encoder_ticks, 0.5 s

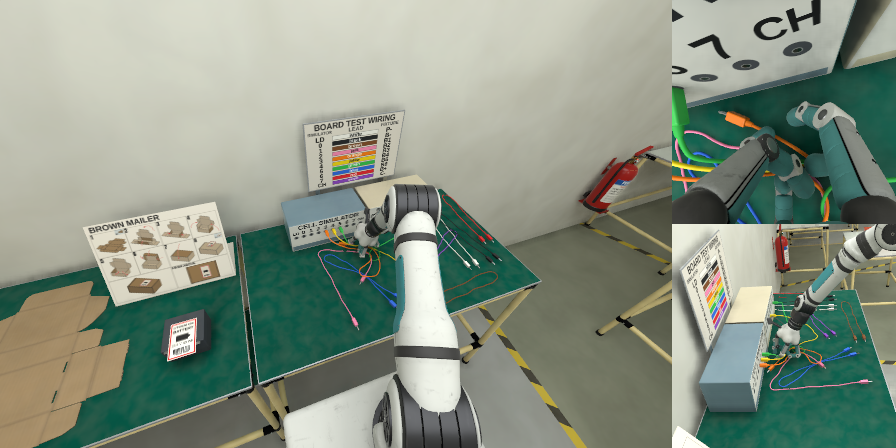R joints 22 61 80 56 23 86, 753 -191 874, 50 14 -86, -79 -33 -51, 39, tips 0 28 99, 18 -6 146, 16 22 109, -16 22 108, -17 -6 147. Torso joints 780. Base. Camera 22 158 1732, 69 -24 -68, -32 -95 0
2296,2744,2962,2688,2304,3031,39,0,28,99,18,-6,146,16,22,109,-16,22,108,-17,-6,147,780,0,0,2048

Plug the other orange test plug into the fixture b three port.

2263,2740,2982,2722,2278,3022,39,0,29,100,18,-5,146,16,22,109,-16,22,108,-18,-5,146,780,0,0,2048
